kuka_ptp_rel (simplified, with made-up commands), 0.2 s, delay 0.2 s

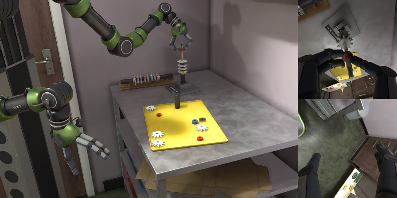R joints 4 -35 140 0 -110 1, 304 -238 904, 57 -6 -82, 82 -7 57, 126, tips 0 -75 146, 12 74 147, -12 74 147. L joints 57 35 82 46 -94 138, 488 650 1029, 13 -20 -97, 99 -3 14, 13, tips 0 15 128, 12 -15 131, -12 -14 130. Torso joints 660. Base. Camera 699 -939 1435, -24 89 -39, 97 22 -7

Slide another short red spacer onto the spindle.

L: PTP_REL {A1 0.25, A2 0.06, A3 -2.64, A4 0.81, A5 0.88, A6 -1.65}
L: GRIP(0.0)
